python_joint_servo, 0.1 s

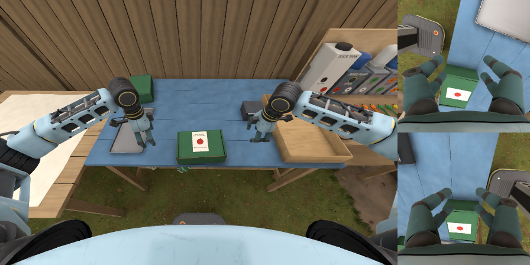R joints 75 63 -82 116 76 -84 -130, 454 -240 980, 14 1 -99, -99 -5 -14, 41, tips 19 -29 131, 19 29 131, -19 29 131, -19 -29 131. L joints 61 54 -64 113 75 -99 -108, 437 214 985, 0 0 -100, 95 30 0, 69, tips 19 42 131, 19 -43 131, -19 -42 131, -19 42 131. Torso joints 756. Base. Head 0 54. Camera 127 0 1446, 58 0 -81, 0 -100 0
right.servo_j([1.316, 1.099, -1.427, 2.032, 1.324, -1.458, -2.263])
right.gripper.move(0.041)
right.move_thumb(0.019, -0.029, 0.131)
right.move_index(0.019, 0.029, 0.131)
right.move_middle(-0.019, 0.029, 0.131)
right.move_ring(-0.019, -0.029, 0.131)
left.servo_j([1.073, 0.940, -1.115, 1.975, 1.317, -1.720, -1.887])
left.gripper.move(0.069)
left.move_thumb(0.019, 0.042, 0.131)
left.move_index(0.019, -0.043, 0.131)
left.move_middle(-0.019, -0.042, 0.131)
left.move_ring(-0.019, 0.042, 0.131)
torso.move(0.756)
base.move(0.000, 0.000, 0.000)
head.move(0.001, 0.948)

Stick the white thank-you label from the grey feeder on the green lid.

finish()
